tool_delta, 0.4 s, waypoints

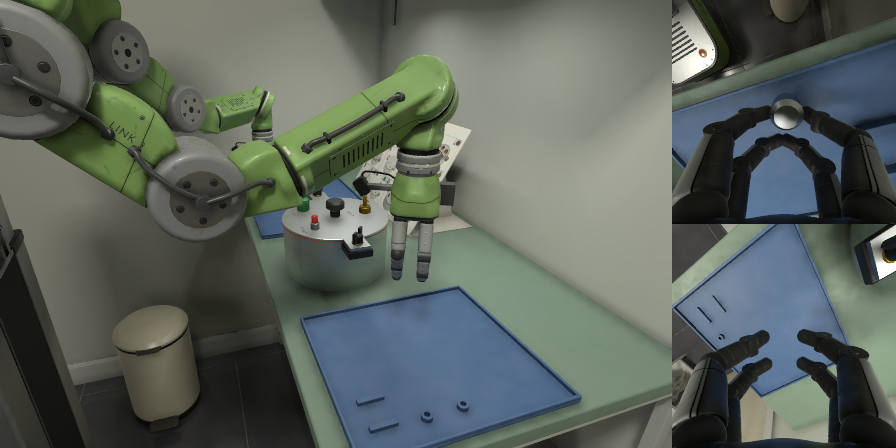R 112 316 552, 0 100 0, 21 0 98, 30, tips 19 -23 146, 18 23 146, -18 23 146, -18 -22 146. L -209 409 1165, 0 100 0, 1 0 100, 28, tips 19 24 146, 18 -20 146, -18 -6 145, -18 3 146. Base. Camera 465, 0 41 91, 100 1 0

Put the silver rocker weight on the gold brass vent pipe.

R500500500t500500500i500500500m500500500r500500500 L417413431501500500485t500469486i500542474m500539470r500460467 B500500500
